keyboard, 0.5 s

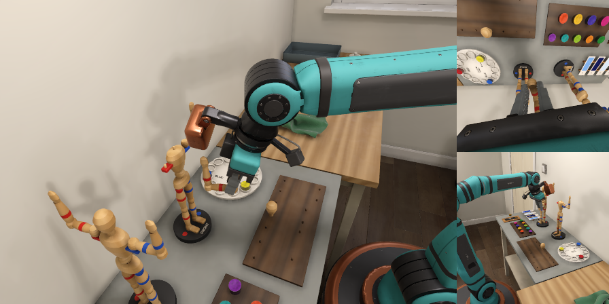R -20 414 403, -33 94 6, -16 0 -99, 18. Camera 679, -4 63 78, 100 7 0

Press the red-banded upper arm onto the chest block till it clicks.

> a65 r50 w22 q32 l1 x18
